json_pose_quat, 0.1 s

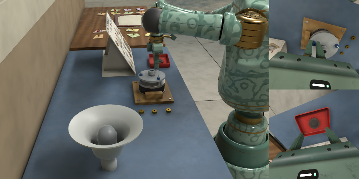R 536 -340 125, 0 0 -100, -35 94 0, 75. L 457 -17 130, 0 -1 -100, -43 90 0, 14. Base. Camera 86 1215 688, 32 -82 -47, -93 -36 -1
{"right": {"position": [0.536, -0.340, 0.125], "rotation": [0.001, -0.177, 0.984, -0.002], "gripper": 0.075}, "left": {"position": [0.457, -0.017, 0.130], "rotation": [0.002, 0.220, -0.976, 0.003], "gripper": 0.014}, "base": [0.000, 0.000, 0.000]}

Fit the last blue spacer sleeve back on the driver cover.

{"right": {"rotation": [0.002, -0.177, 0.984, -0.003]}, "left": {"position": [0.458, -0.017, 0.123], "gripper": 0.000}}
